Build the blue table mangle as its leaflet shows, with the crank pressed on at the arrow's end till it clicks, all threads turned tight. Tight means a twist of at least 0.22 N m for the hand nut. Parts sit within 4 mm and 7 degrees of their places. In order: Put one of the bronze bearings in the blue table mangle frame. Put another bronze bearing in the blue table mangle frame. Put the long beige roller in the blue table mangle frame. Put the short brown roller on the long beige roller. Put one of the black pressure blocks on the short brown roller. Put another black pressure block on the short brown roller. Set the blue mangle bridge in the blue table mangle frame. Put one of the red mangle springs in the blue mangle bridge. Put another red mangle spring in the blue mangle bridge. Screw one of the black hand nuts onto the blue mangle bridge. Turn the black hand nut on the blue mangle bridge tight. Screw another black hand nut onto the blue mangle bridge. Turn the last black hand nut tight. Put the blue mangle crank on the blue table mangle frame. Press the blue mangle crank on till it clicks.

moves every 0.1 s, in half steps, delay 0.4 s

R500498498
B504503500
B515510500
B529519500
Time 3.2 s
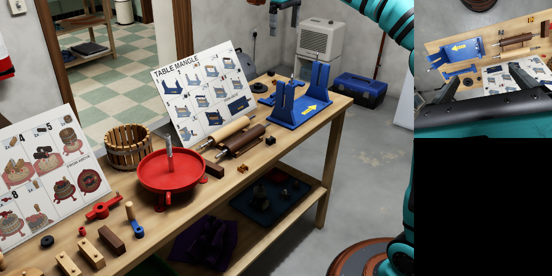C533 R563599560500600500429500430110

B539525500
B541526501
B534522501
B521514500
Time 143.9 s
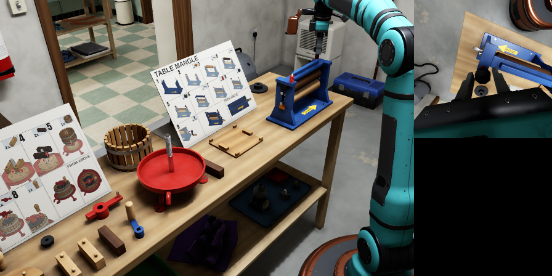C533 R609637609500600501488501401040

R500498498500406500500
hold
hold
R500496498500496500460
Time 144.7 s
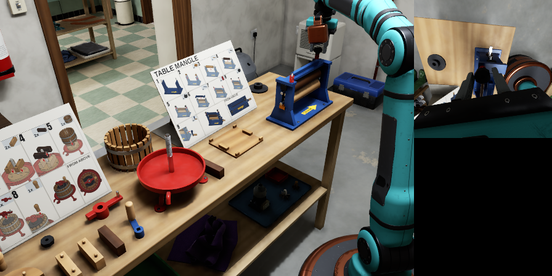C533 R609637609500600501589500455040

R500496496500550500500
R500496496500594500500
R500496496500626500500
R502496496500638500500
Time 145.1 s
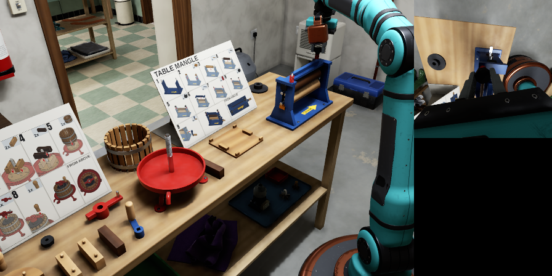C533 R609637609500600501589500455030

R502496496500642502500
R502496496500644502500
R502496496500644502500
R502496496500644502500
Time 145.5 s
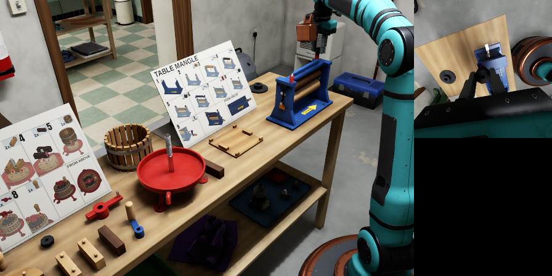C533 R609637609500600501557501418030

R500496496502644502500
R500496496502644502500
R500496496502644502500
R502496496502644502500
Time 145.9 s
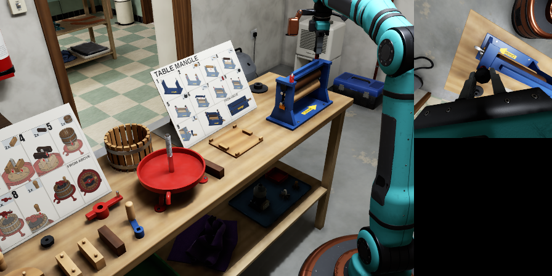C533 R609637609501600500481501402030

R502496496502644502500
R502496496502644500500
R502496496502644500500
R500496496502644500500
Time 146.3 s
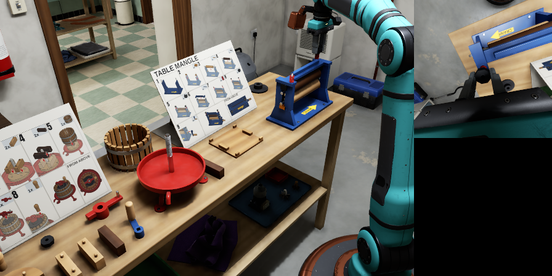C533 R609637609501600500416501446030

R500496496502644500500
R500496496502644500500
R500496496502644500500
R500496496502644500500
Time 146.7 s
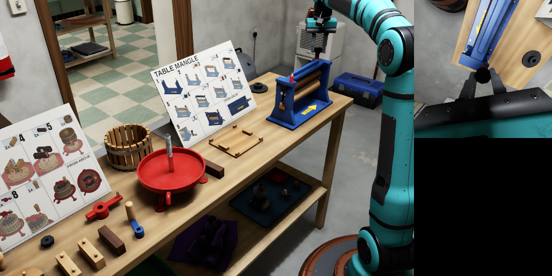C533 R609637609500600500403500523030

R500496496502644500500
R500496496502644500500
R500496496502644500500
R500496496502644500500
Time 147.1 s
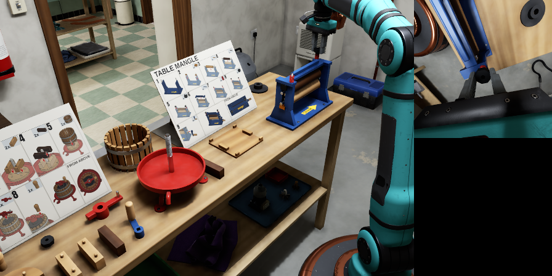C533 R609637609500600500449500586030

R500496496502644500500
R500496496502644500500
R500496496502640500500
R500496496502608500500
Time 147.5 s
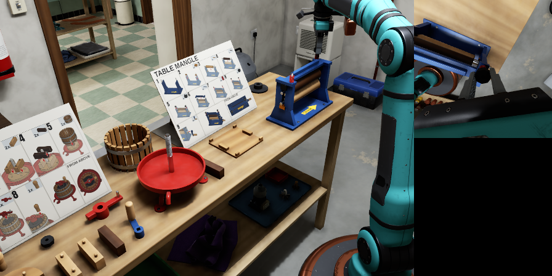C533 R609637609500600500527500596030

R500496496502564500500
hold
hold
hold
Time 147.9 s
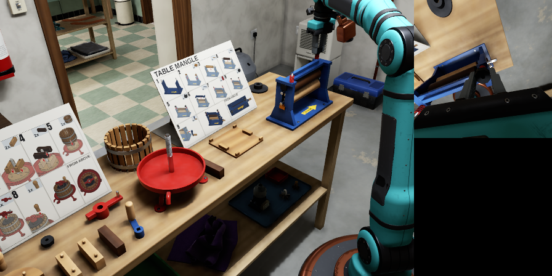C533 R609637609500600500588500548030

hold
R500496496500500500500
hold
hold
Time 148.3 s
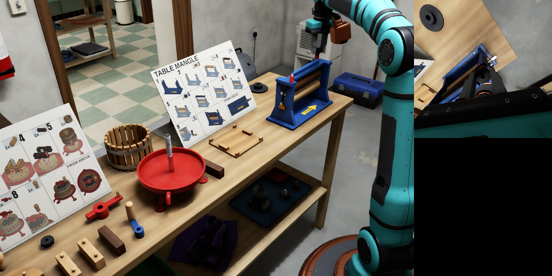C533 R609637609500600500595500531030

hold
R500496496500500500510
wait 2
R500498498
R500498498502490500500
R500498498502450500500
R500496496502406498500
R500496496500372498500
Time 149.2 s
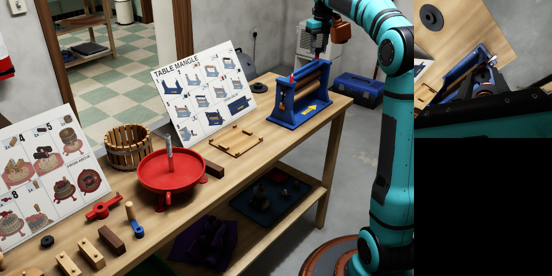C533 R609637609500600500595500531040

R500496496500358498500
R500498498500354498500
R500498498500354500500
R500498498500354500500
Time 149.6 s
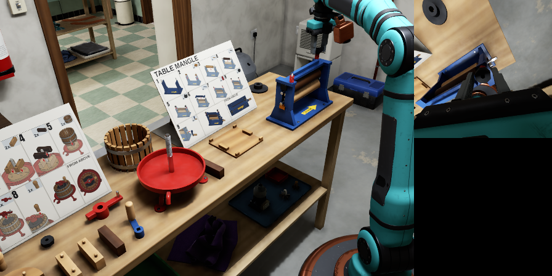C533 R609637609500600501586500551040

R500496496500354500500
R500496496502352498500
R500496496502352498500
R500496498502352498500
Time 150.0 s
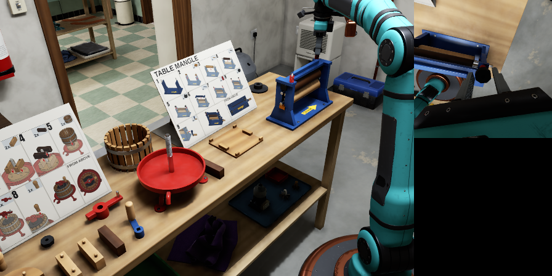C533 R609637609500600500523499597040

R500498498500354500500
R500498498500354500500
R500498496500354500500
R500496496500354500500
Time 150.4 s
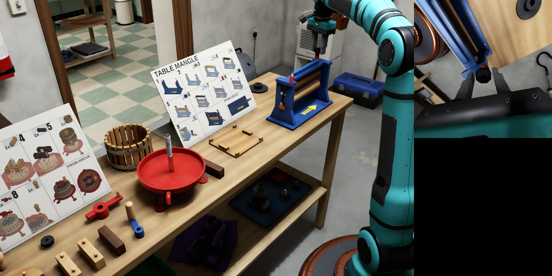C533 R609637609500600501443500582040

R500496496500354500500
R500496498500354500500
R500498498500354500500
R500496498500366500500
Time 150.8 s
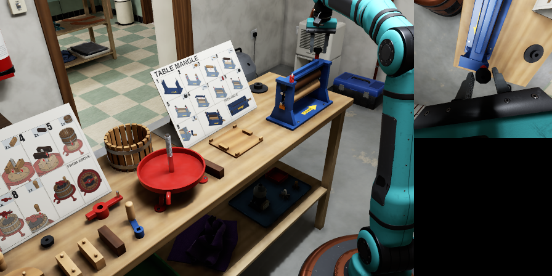C533 R609637609500600501401500514040

R500496496500408500500
R500496496500452500500
hold
R500498498500498500460
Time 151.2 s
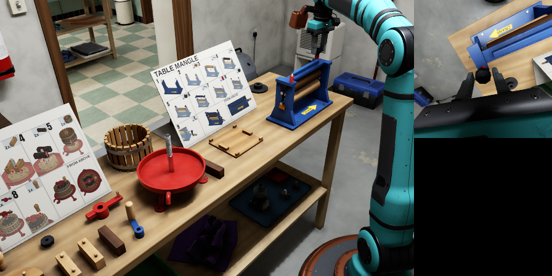C533 R609637609500600501423501436040

hold
hold
hold
R500498496500514500500
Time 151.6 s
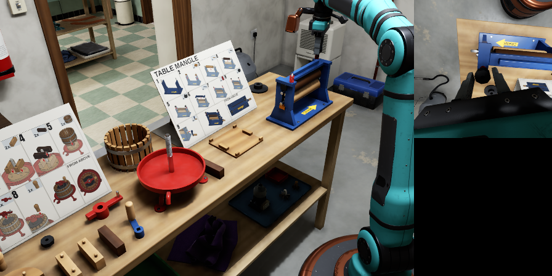C533 R609637609500600501455501411040

R500498496500554500500
R500498496500598500500
R500498496500630500500
R500498496500642502500
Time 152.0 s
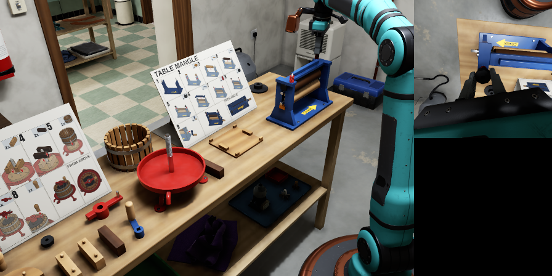C533 R609637609500600501454501411030

R500498496500644502500
R500498498502646502500
R500498498502646502500
R500498498502646502500
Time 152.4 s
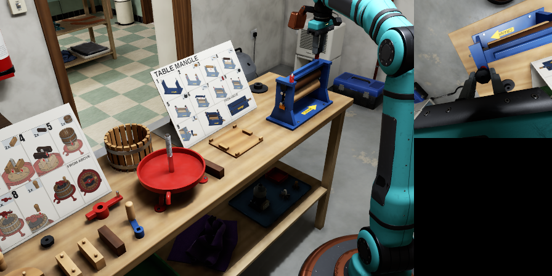C533 R609637609501600501416501446030

R500498498502646502500
R500498498502646502500
R502498498502646502500
R502498496502646500500
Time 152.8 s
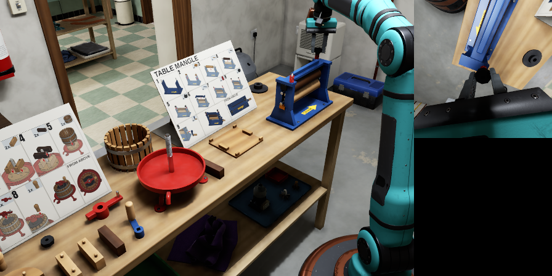C533 R609637609501600500403501525030

R502498496502646500500
R502498496502640500500
R502498496502620500500
R502498496502600500500
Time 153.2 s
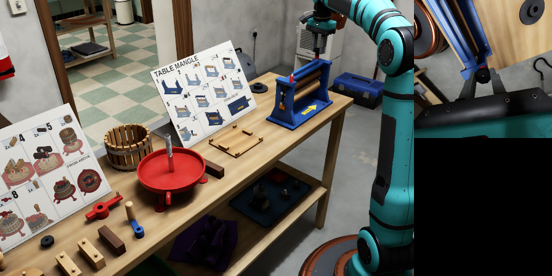C533 R609637609500600500453500588030

R502498496502588500500
R502498496502576500500
R502498496502552500500
hold
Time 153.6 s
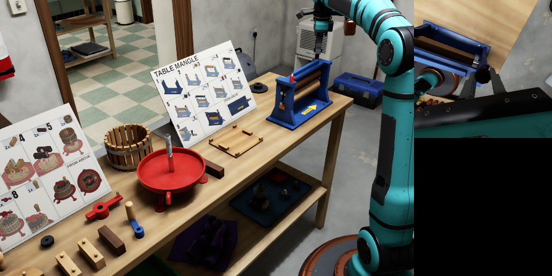C533 R609637609500600500526500597030

hold
hold
hold
R500496498500500500500
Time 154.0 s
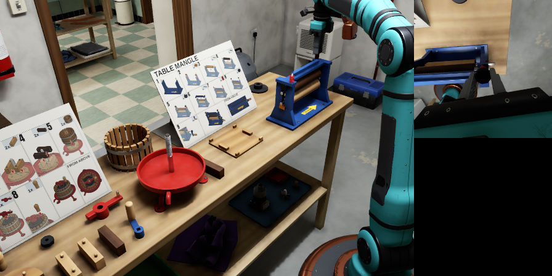C533 R609637609500600500560500580030

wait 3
R500496496500500500511
hold
hold
R500498498
hold
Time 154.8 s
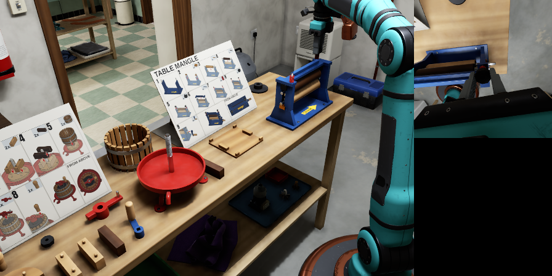C533 R609637609500600500562500579030

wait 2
R498480494502496500500
R494464488502488498500
R477446473502470498500
R456442456500450498506
R426454433500430500500
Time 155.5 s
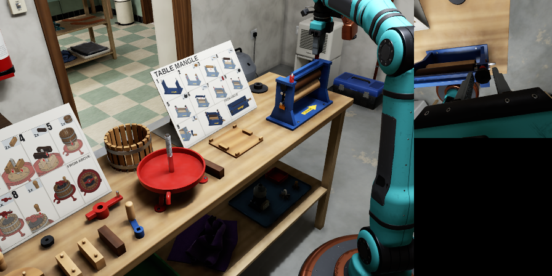C533 R609638609500600500562500579041

R401472414500414500500
R384490398500406500500
R374498389500402500500
R372504387500402500500
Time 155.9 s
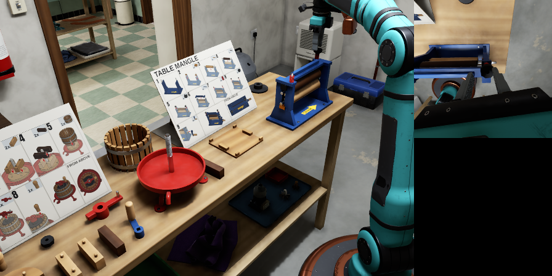C533 R606631606501600501551499586047

R372506387500402500500
R370506387500402500500
R370506387500402502500
R370506387500402502500
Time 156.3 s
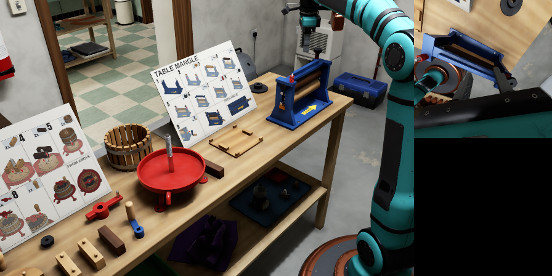C533 R589628592501600501503499600047

R370506387500402502500
R370506385500402500500
R370506387500402500500
R370506385500402500500
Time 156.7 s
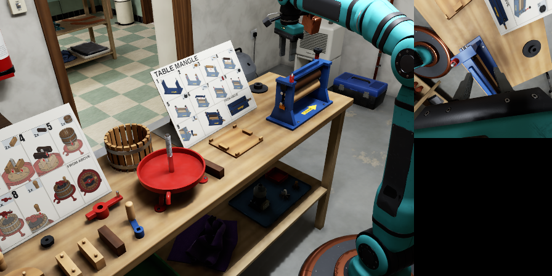C533 R568629574501600501450499586047

R370506387498402502500
R370506387498402502500
R370506387498402502500
R370506387500404502500
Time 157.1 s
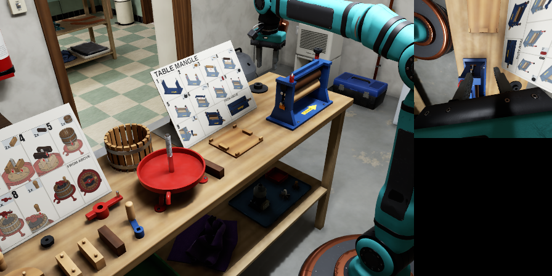C533 R547631555501600502412500547047

R370506387500404502500
R370506389500402500500
R370506389498402500500
R370506389498402500500
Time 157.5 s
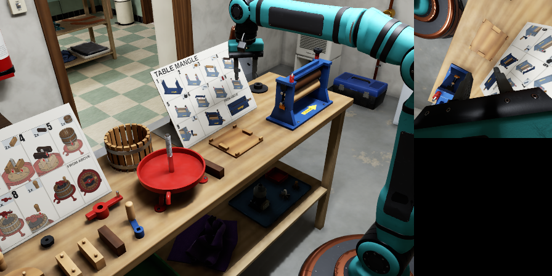C533 R526632537500600501400500493047

R370508387498402502500
R370506387498402502500
R370508387498402502500
R370506389498402500500
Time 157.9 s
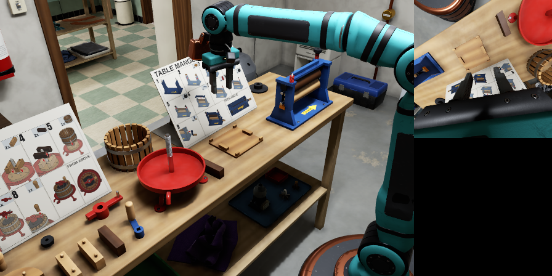C533 R506633519500600502419501441047

R370508389498404500500
R370506389498404500500
R370506389498402502500
R370506389498402502500
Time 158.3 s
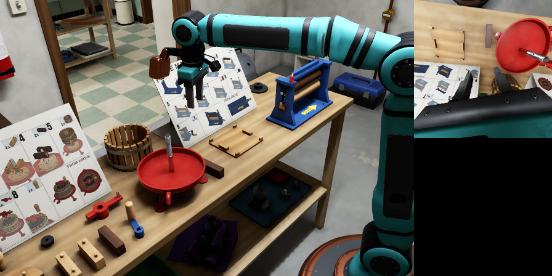C533 R485634500500600502463501407047

R370508389498402500500
R370508389500402500500
R370508389500402500500
R372506389498402500500
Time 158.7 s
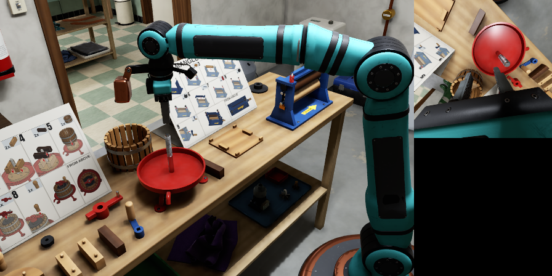C533 R464636482500600501517501401047

R372506389498402500500
R372508389498402500500
R372508389498402500500
R372508389498404500500
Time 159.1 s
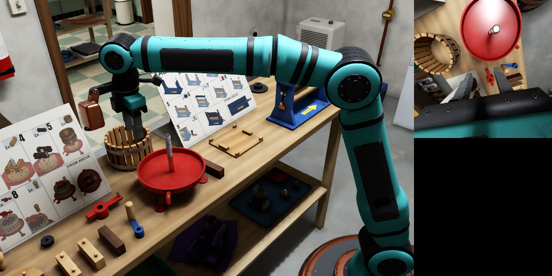C533 R443637464500600501567501425047

R374510391500404500500
R378516395500402500500
R386526402500402500500
R399542414498402500500
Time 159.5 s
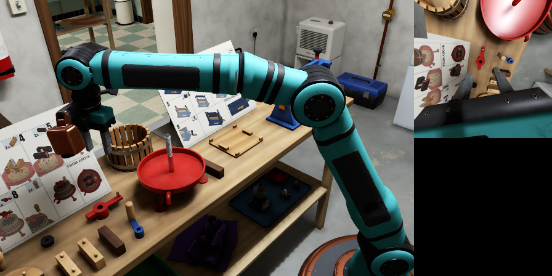C533 R422639446500600501596500472047

R415560427498404500500
R436584444500404500500
R452604458500408500500
R471622473500422500500
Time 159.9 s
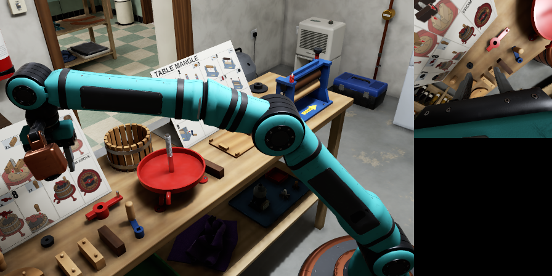C533 R402641428500600501596500527047

R485630483500440500500
R494618494500464500500
R500596498500482500500
R502564500
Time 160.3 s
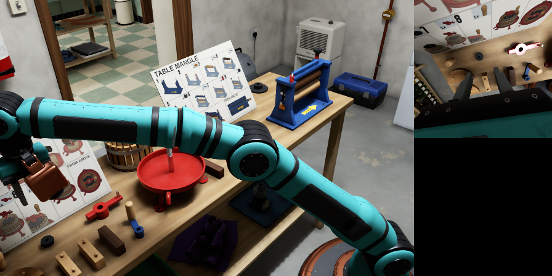C533 R389653417500600500568499573047

R504536500
R504514500
hold
hold
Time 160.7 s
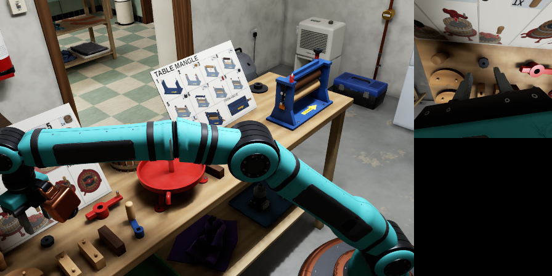C533 R387673415501600500546499589047

R502498500
hold
hold
hold
